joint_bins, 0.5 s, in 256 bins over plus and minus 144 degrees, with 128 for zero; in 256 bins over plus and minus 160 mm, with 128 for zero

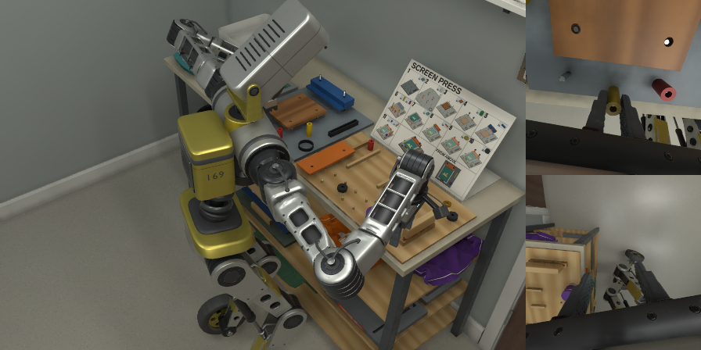R joints 98 91 -74 121 -77 111 90, 299 -389 1056, 0 0 -100, -83 -56 0, 60. L joints 58 105 -85 131 -101 65 -142, 239 407 851, 0 -1 -100, 16 -99 1, 19. Torso joints 396. Base. Camera -311 -1139 2051, 25 71 -66, 94 -34 -1

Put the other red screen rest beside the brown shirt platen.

128 128 128 128 128 128 128 139 128 128 128 128 128 128 128 78 128 128 128 128
